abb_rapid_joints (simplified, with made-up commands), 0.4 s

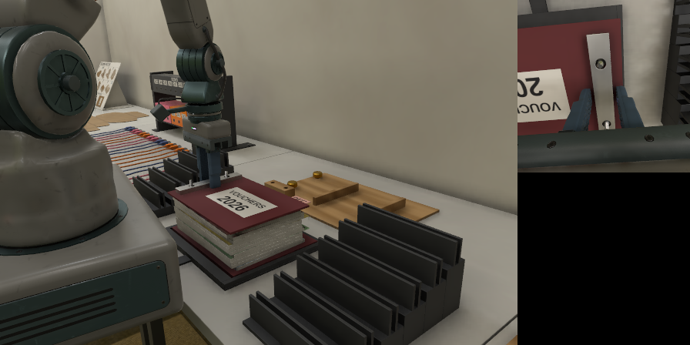R joints -40 28 -2 134 4 18 27, 337 221 103, 0 1 -100, -13 99 1, 30. Torso joints 560. Base. Camera 73 -509 364, 43 85 -31, 88 -47 -5
MoveAbsJ [-40.0,28.0,-1.9,134.3,4.3,17.8,26.5], v10, fine, tool0;
g_MoveTo 29.9;
Set_torso [559.7];
Set_base [0.0,0.0,0.0];

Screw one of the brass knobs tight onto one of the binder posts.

MoveAbsJ [-40.3,26.5,-2.2,134.1,4.1,19.5,26.8], v20, fine, tool0;
